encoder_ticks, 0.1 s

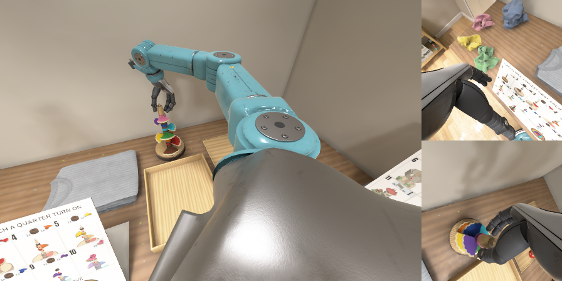R joints 95 67 -87 64 78 -97 110, 481 -568 259, 17 39 -91, -38 -82 -42, 40, tips 15 19 124, 24 74 125, 6 74 125. L joints 89 12 -38 62 50 -115 65, 586 131 405, -31 -40 -86, -79 -40 47, 96, tips 15 12 123, 21 -106 124, 4 -106 125. Torso joints 349. Base. Head -71 43. Camera 82 -78 630, 24 -69 -69, -94 -33 0
3129,2813,1059,2779,2930,946,3305,40,15,19,124,24,74,125,6,74,125,3062,2185,1615,2751,2618,737,2789,96,15,12,123,21,-106,124,4,-106,125,349,0,0,2048,1243,2541

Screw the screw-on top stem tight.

3156,2824,1020,2784,2936,1016,3010,40,15,19,124,24,74,125,6,75,125,3063,2185,1615,2750,2617,737,2789,96,15,12,123,21,-106,124,4,-106,125,349,0,0,2048,1245,2541
